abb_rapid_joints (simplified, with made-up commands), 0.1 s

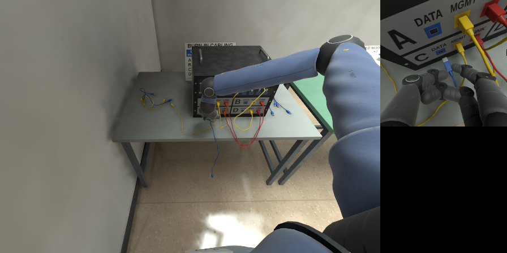R joints 92 42 -116 107 -63 -42 -78, 842 -312 867, 54 -24 -81, -60 -79 -16, 0, tips 0 0 169, 15 26 178, -15 -24 120. Torso joints 756. Base. Head -14 46. Camera 135 -26 1572, 67 -16 -73, -24 -97 0
MoveAbsJ [91.8,42.1,-116.4,106.6,-63.4,-42.0,-77.7], v10, fine, tool0;
g_MoveTo 0.0;
Set_thumb [0.0,0.1,168.6];
Set_index [15.2,26.0,178.2];
Set_middle [-15.2,-24.1,119.9];
Set_torso [755.9];
Set_base [0.0,0.0,0.0];
Set_head [-13.7,46.2];

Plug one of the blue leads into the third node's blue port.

MoveAbsJ [91.8,42.2,-116.4,106.7,-63.3,-42.1,-77.8], v10, fine, tool0;
Set_thumb [0.0,15.7,157.0];
Set_index [15.2,1.0,168.9];
Set_middle [-15.2,-25.2,118.7];
Set_base [0.0,-0.1,0.0];
Set_head [-13.6,46.2];
